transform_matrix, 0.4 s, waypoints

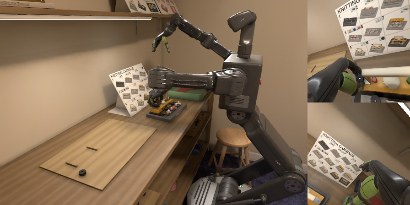R 563 -179 384, 0 0 -100, 100 0 0, 96, tips 15 -12 123, 21 106 124, 4 106 125, -13 107 122, -28 104 102. L 491 50 80, 7 -19 -98, -91 -40 1, 20, tips 17 -29 124, 23 -63 125, 6 -65 125, -10 -40 64, -21 -39 58. Base. Camera -41 1133 574, 42 -83 -37, -89 -45 -1
right matrix: 0.000 1.000 -0.001 0.563 1.000 0.000 0.001 -0.179 0.001 -0.001 -1.000 0.384; gripper: 0.096; thumb: 0.015 -0.012 0.123; index: 0.021 0.106 0.124; middle: 0.004 0.106 0.125; ring: -0.013 0.107 0.122; little: -0.028 0.104 0.102
left matrix: 0.398 -0.914 0.073 0.491 -0.895 -0.405 -0.186 0.050 0.200 0.009 -0.980 0.080; gripper: 0.020; thumb: 0.017 -0.029 0.124; index: 0.023 -0.063 0.125; middle: 0.006 -0.065 0.125; ring: -0.010 -0.040 0.064; little: -0.021 -0.039 0.058
base: 0.000 0.000 0.000

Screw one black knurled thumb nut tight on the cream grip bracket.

right matrix: 0.000 1.000 -0.002 0.563 1.000 0.000 0.000 -0.179 0.000 -0.002 -1.000 0.384
left matrix: -0.316 -0.946 -0.075 0.490 -0.925 0.325 -0.197 0.051 0.211 0.007 -0.977 0.081; gripper: 0.004; thumb: 0.015 -0.040 0.121; index: 0.023 -0.058 0.123; middle: 0.006 -0.060 0.123; ring: -0.010 -0.040 0.060; little: -0.020 -0.040 0.055
